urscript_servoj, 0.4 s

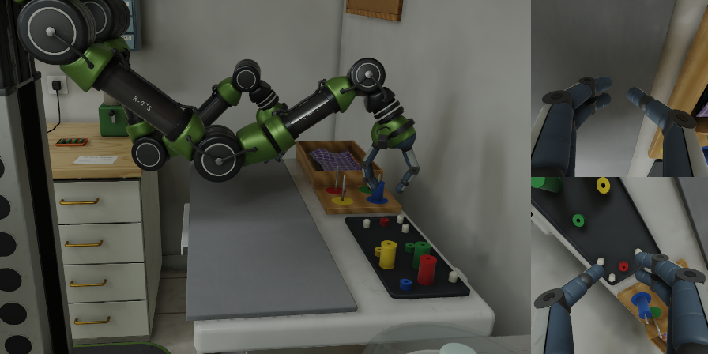R joints -2 44 79 -20 -88 -153, 736 -229 124, -1 1 -100, -86 51 1, 37, tips 0 -28 146, 12 27 147, -12 27 147. L joints -15 14 123 -10 -97 -169, 530 122 80, 0 0 -100, 100 1 0, 19, tips 0 18 145, 12 -17 146, -12 -17 146. Torso joints 548. Base. Camera 342 -1245 513, 12 93 -34, 99 -12 2
servoj([-0.0429, 0.7641, 1.3841, -0.3463, -1.5433, -2.6655]) # right
rq_move(179) # right
set_thumb([0.000, -0.028, 0.146]) # right
set_index([0.012, 0.027, 0.147]) # right
set_middle([-0.012, 0.027, 0.147]) # right
servoj([-0.2599, 0.2359, 2.1416, -0.1759, -1.6916, -2.9534]) # left
rq_move(217) # left
set_thumb([0.000, 0.018, 0.145]) # left
set_index([0.012, -0.017, 0.146]) # left
set_middle([-0.012, -0.017, 0.146]) # left
set_torso([0.548])
set_base([0.000, 0.000, 0.0000])

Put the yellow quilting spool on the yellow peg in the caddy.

servoj([0.1154, 0.6979, 1.4860, -0.2515, -1.5278, -2.8087]) # right
servoj([-0.2603, 0.2361, 2.1412, -0.1768, -1.6915, -2.9536]) # left
rq_move(216) # left
set_base([0.000, 0.000, -0.0003])
